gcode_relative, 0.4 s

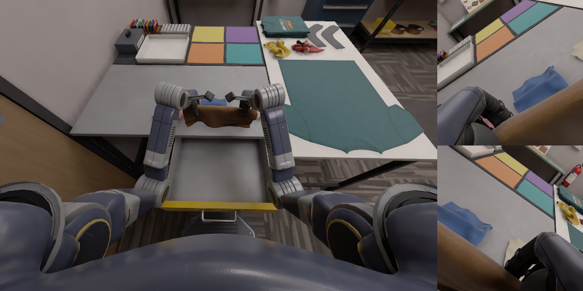R 553 -102 881, 8 10 -99, 100 0 8, 18, tips 14 26 125, 21 59 127, 5 59 126, -12 58 121, -27 52 110. L 555 96 882, 8 -11 -99, -100 0 -8, 18, tips 15 -28 124, 21 -63 126, 4 -60 126, -13 -53 122, -28 -55 109. Base. Head 0 60. Camera 101 0 1371, 50 0 -87, 0 -100 0

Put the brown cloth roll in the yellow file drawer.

T1 G91 G1 X-45.5 Y0.0 Z-20.5 A0.1 B-5.0 C-0.5 S2.5
T2 G91 G1 X-46.0 Y0.0 Z-20.7 A0.0 B-5.4 C-0.1 S3.4
